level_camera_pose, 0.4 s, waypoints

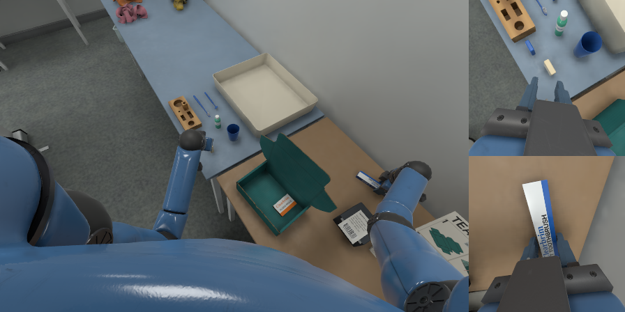R 631 851 321, 12 98 13, 66 -17 73, 40. L -128 737 469, 3 86 50, 99 5 -14, 36. Base. Camera 1671, 0 87 49, 100 0 0
R658713330512598513566483573040 L468684367503586550599505486036 B500500500

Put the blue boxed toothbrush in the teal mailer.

R658712330512598513566483573031
